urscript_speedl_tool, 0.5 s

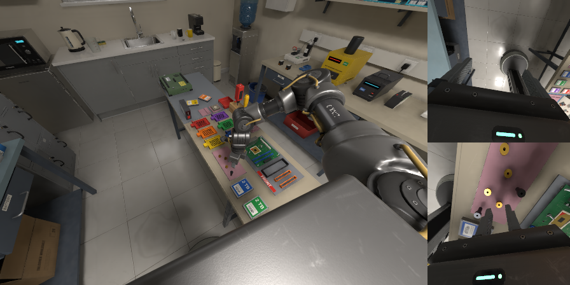R 111 650 405, 0 100 0, 42 0 91, 28. L -549 267 156, 0 100 0, 92 0 39, 110. Base. Camera 705, 0 77 64, 100 0 0

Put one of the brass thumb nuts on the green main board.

speedl(in_tool([0.000, 0.000, 0.054, 0.00, -0.01, -0.26]), a=5) # right
rq_move(189) # right
speedl(in_tool([0.000, 0.000, 0.000, 0.00, 0.00, 0.00]), a=5) # left
rq_move(0) # left
set_base([0.000, 0.000, 0.000])
